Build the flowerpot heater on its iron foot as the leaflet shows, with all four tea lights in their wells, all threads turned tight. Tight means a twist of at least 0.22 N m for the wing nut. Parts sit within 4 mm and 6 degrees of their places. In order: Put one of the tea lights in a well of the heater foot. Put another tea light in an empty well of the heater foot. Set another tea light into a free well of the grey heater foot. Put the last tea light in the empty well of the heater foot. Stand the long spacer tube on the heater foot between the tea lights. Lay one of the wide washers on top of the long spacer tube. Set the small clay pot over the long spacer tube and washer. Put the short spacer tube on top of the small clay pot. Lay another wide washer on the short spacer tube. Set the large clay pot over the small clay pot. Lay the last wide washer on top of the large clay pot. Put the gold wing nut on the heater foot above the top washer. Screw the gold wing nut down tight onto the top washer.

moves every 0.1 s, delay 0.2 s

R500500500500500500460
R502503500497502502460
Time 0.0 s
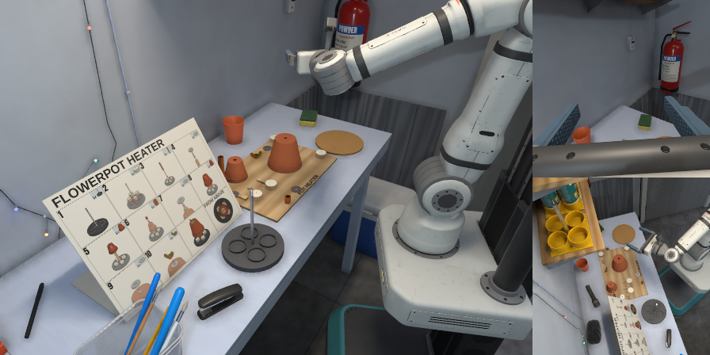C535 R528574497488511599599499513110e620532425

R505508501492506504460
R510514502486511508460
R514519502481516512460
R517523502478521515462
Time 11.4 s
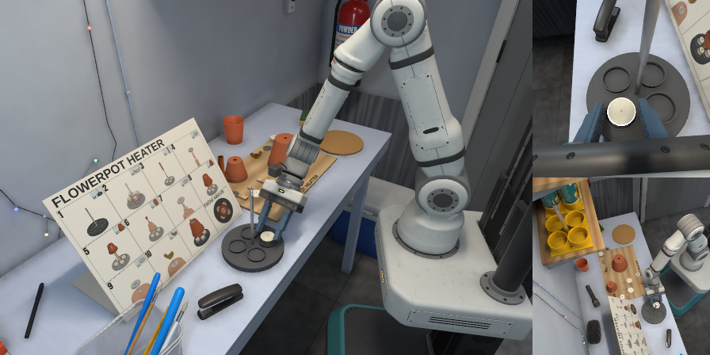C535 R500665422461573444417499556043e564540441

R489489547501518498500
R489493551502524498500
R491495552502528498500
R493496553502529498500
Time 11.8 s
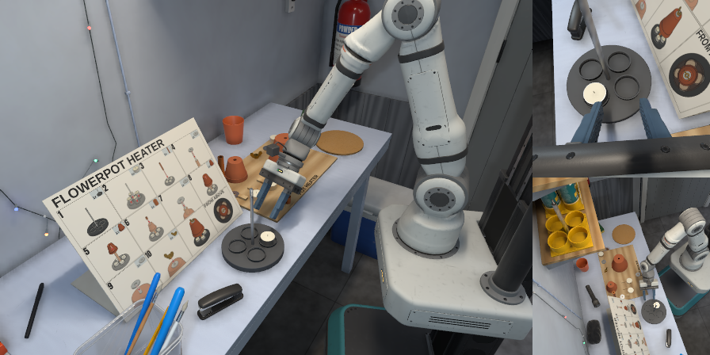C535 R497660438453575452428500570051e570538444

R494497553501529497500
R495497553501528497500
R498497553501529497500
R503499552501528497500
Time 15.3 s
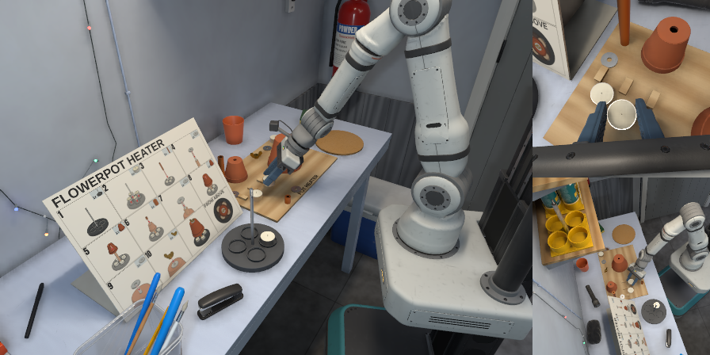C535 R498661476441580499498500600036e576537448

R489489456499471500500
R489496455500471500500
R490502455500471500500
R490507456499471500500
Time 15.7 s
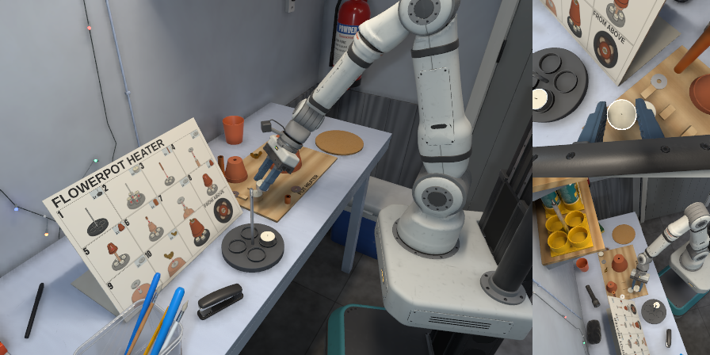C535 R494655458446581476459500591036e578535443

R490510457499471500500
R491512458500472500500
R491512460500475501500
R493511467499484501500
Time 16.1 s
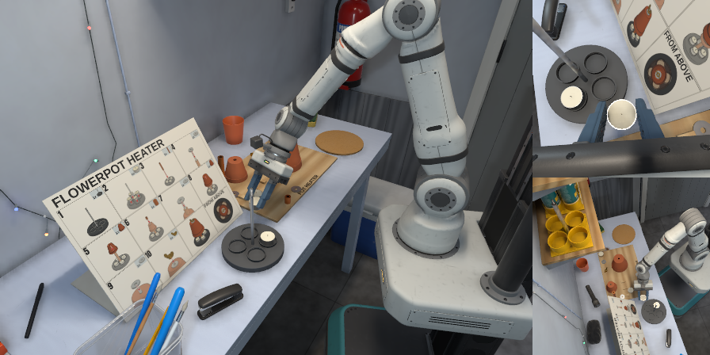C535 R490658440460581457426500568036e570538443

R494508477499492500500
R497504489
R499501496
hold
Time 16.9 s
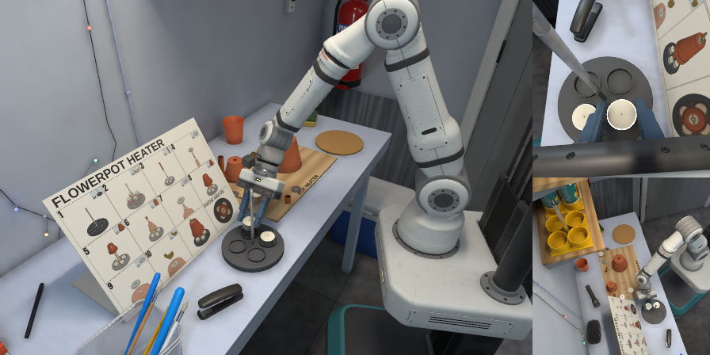C535 R488662427469580449414500551036e561541441

R499512499
R500508500
R500504500501500500510
R500502500501500500507
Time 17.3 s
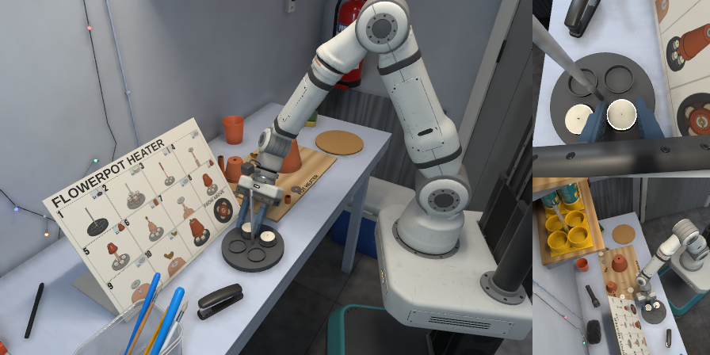C535 R487667427469580449414500551036e557543442

hold
hold
hold
hold
R503494505
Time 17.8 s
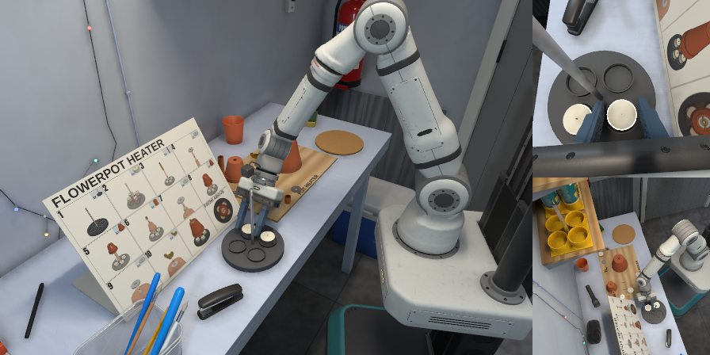C535 R487668427469581450414499551043e556544442

R506487511
R509480524499501500500
R511478535499503500500
R511478545498507501500
R511478549498511502500
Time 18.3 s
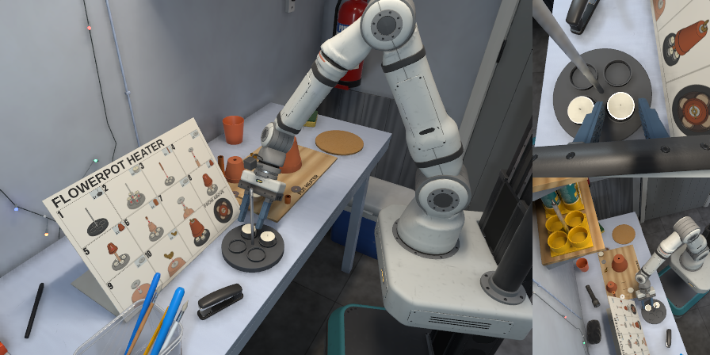C535 R489664431469581450414499552043e560542443

R510479550497514502500
R510480549497517503508
R511481548497518503500
R512481548497519503500
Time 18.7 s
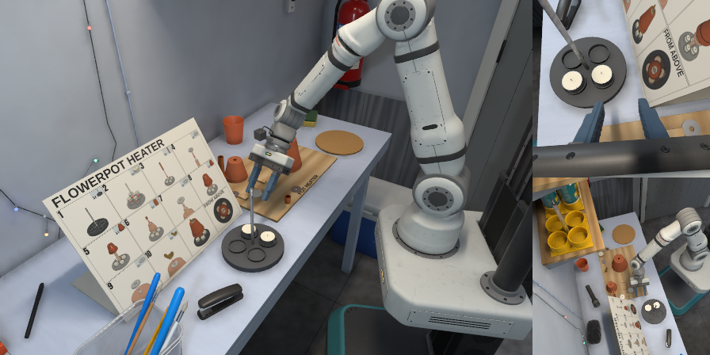C535 R493655451461578452422500563043e570539448

R513481548497519504500
R514482548498519504500
R515482548498518504500
R515482549498518504500
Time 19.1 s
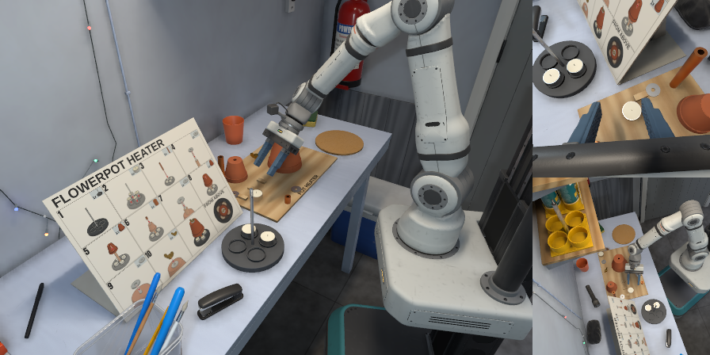C535 R497647471445574461442500581051e578537451

R515483549498518504500
R516483549499519505500
R516483549499519505500
R516484550499519504500
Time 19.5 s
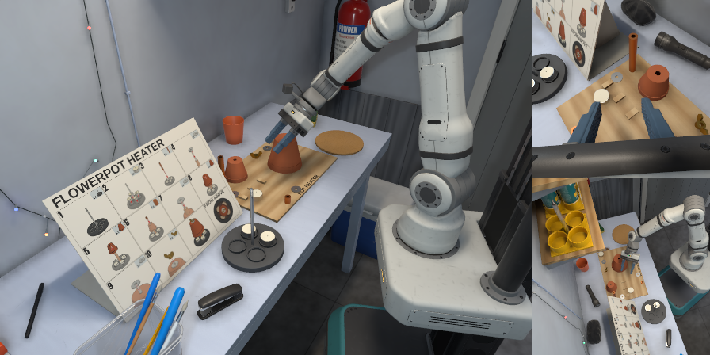C535 R503639491433569474464500593051e585536452

R515488551500518504500
R514492552500518505500
R513500553500519505500
R510507553500519505500
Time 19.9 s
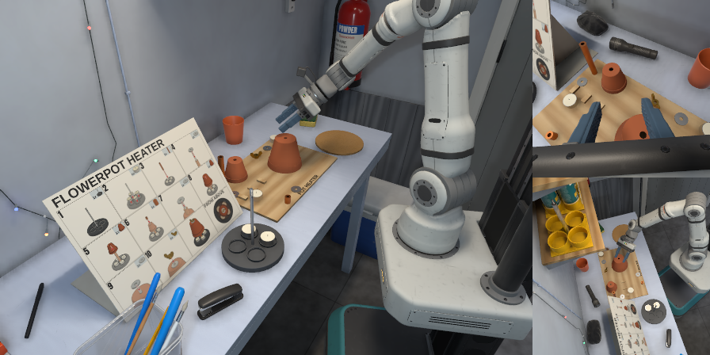C535 R509633512424564492490500599051e589535454

R507518550501519504500
R504526548502519504500
R501533543502518504500
R499539538502517504500
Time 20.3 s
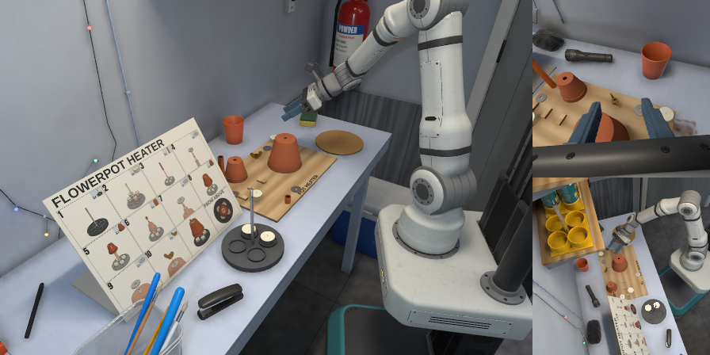C535 R513636533420559512516501599051e589538463

R496543532501514503500
R495542526501510502500
R495533518501505501500
R496522511501502501500
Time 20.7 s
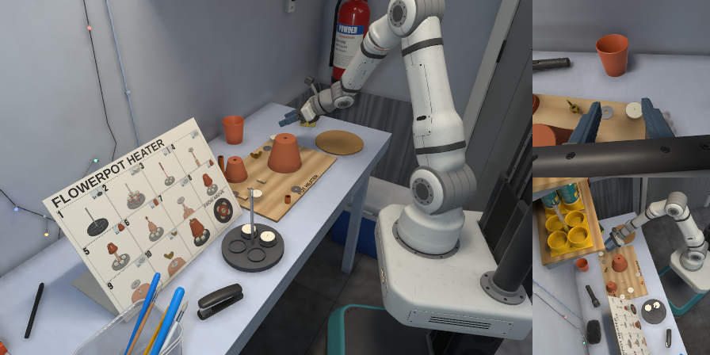C535 R513650549422554532538501593051e583546477

R498511505
hold
R500500500
hold
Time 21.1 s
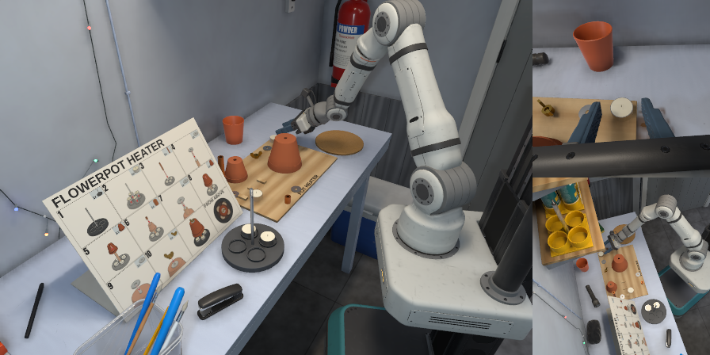C535 R511661555423552536542500591051e579553486

hold
hold
R497504501
R493509502
R489514504
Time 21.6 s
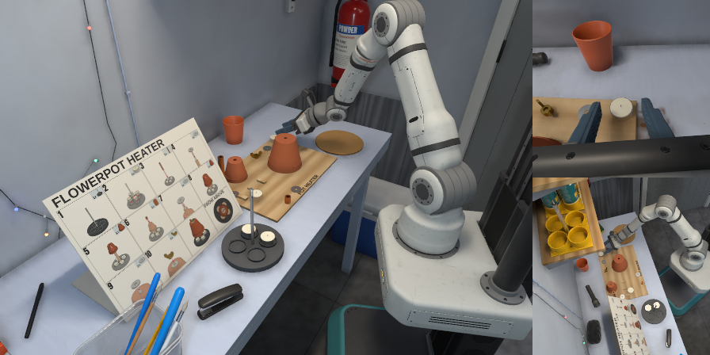C535 R511661555423552536542500591051e579553486

R488516505
R490515505
R492512504
R495508502
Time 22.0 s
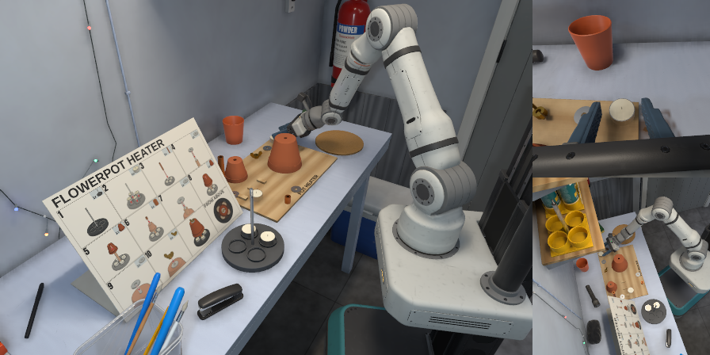C535 R507666556423552536542500591051e575557489

R497504501501501501482
R499501501500501500500
R500500500
hold
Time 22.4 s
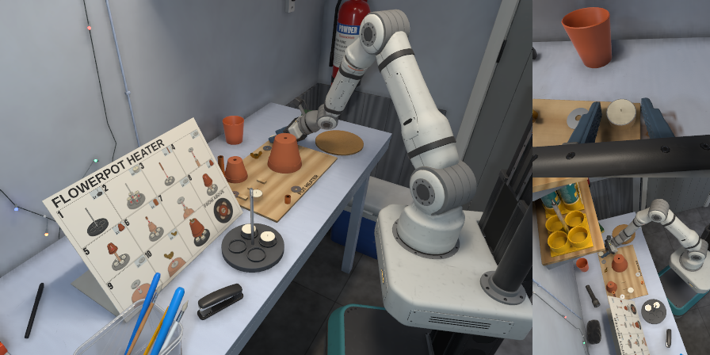C535 R505670557423552536543500590051e573560492

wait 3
R500500500500500500496
hold
hold
R500491499
R502481497500499500500
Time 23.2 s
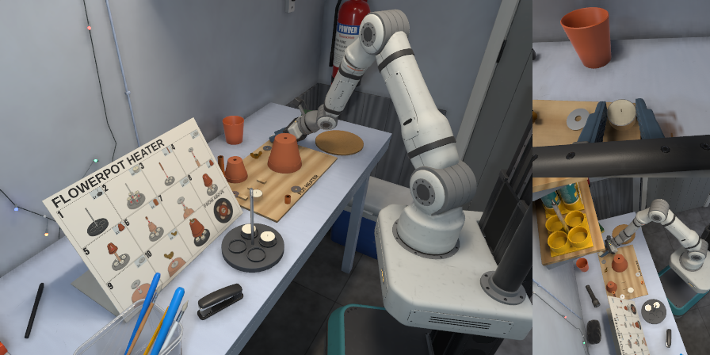C535 R505670557423552537543500590036e573560492

R508468491500498500500
R515460484500495500500
R519454478500490500500
R519453474500485500500
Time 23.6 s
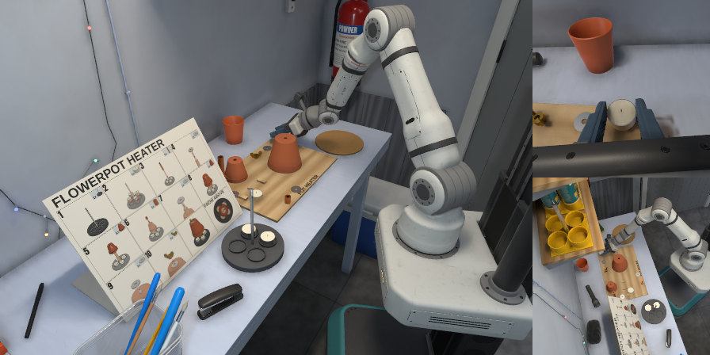C535 R506663556423552536542500591036e575555487

R515458471500482500500
R510464467500481500500
R505471462499480500500
R500476458499479500500
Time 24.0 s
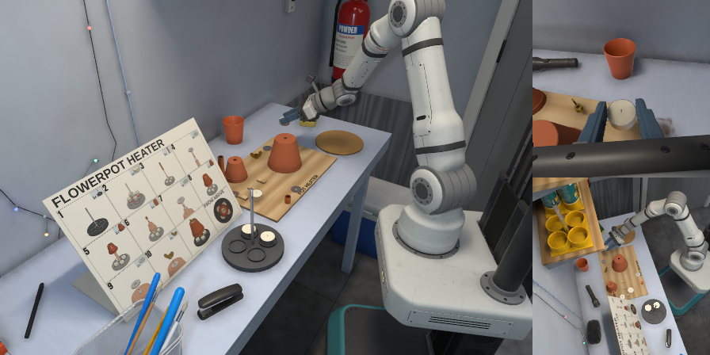C535 R514644546418552522525500597036e585545475

R495482454500479500500
R491486452500480500500
R488489452500480500500
R488491452499479500500
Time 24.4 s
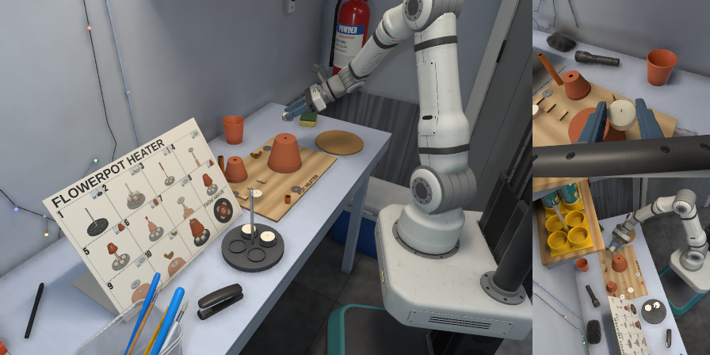C535 R515634530415553498498500600036e589540467

R488492452499479500500
R488492452500480500500
R489491452500480500500
R489491452500480500500
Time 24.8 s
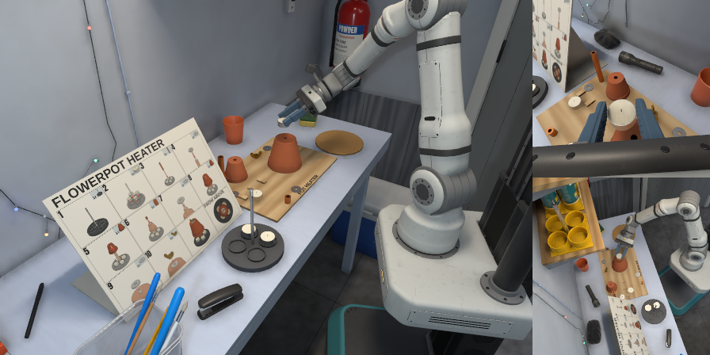C535 R510630510419553474470500595036e588538462

R490491453499480500500
R490491453499480500500
R490491454500480501500
R490492454500480501500
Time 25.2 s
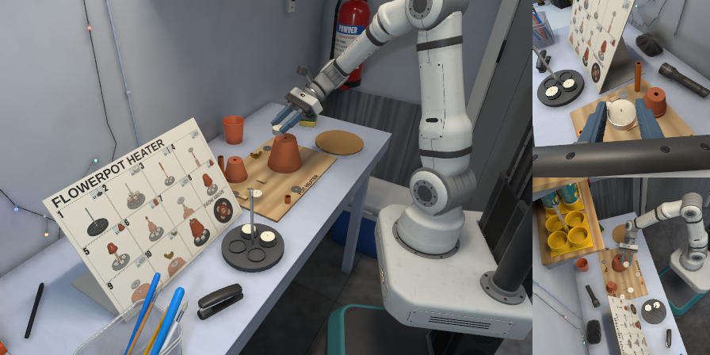C535 R506627490429553453445500583036e586536456

R490492453499480500500
R491491454499480500500
R491491454500480500500
R492491455500480500500
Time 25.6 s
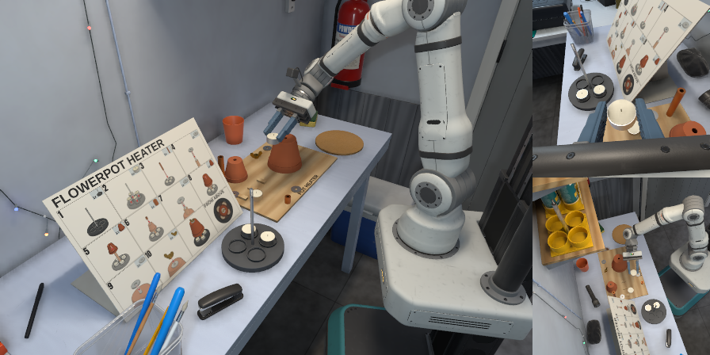C535 R502623471445553435424500565036e583536452

R492491455500480500500
R491491456499480500500
R491492455499481500500
R492492455500481500500
